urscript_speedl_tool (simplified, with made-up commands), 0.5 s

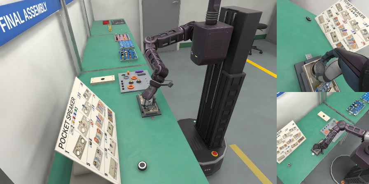R 35 593 731, 0 100 0, -76 0 -65, 35, tips 13 15 105, 20 62 106, 5 62 105, -9 35 49, -18 34 44. Base. Camera 624, -3 56 83, 100 5 0

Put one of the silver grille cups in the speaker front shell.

speedl(in_tool([0.001, -0.002, 0.012, 0.00, 0.00, 0.00]), a=5)
rq_move(191)
set_thumb([0.000, 0.000, 0.000])
set_index([0.000, 0.000, 0.000])
set_middle([0.000, 0.000, 0.000])
set_ring([0.000, 0.000, 0.000])
set_little([0.000, 0.000, 0.000])
set_base([0.000, 0.000, 0.000])
